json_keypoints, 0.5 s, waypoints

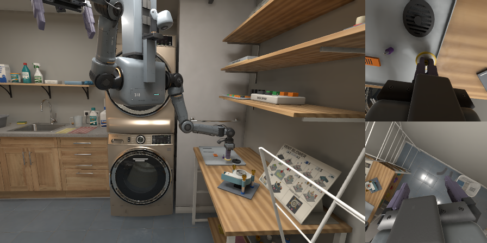R 508 -500 1645, 43 0 -90, 0 -100 0, 94. L 274 636 951, 0 0 -100, 76 -65 0, 10. Base. Camera 1054 -633 1515, -71 68 -19, 69 72 3
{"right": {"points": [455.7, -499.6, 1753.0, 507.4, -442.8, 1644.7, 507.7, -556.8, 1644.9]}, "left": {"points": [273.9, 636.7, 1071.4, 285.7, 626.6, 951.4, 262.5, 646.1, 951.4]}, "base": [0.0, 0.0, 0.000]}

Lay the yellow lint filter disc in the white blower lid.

{"right": {"points": [455.7, -499.7, 1753.1, 507.4, -442.8, 1644.8, 507.7, -556.8, 1645.0]}, "left": {"points": [408.3, 504.6, 1136.0, 415.9, 497.9, 1016.0, 400.5, 510.7, 1016.0]}, "base": [-0.1, 0.1, 0.000]}
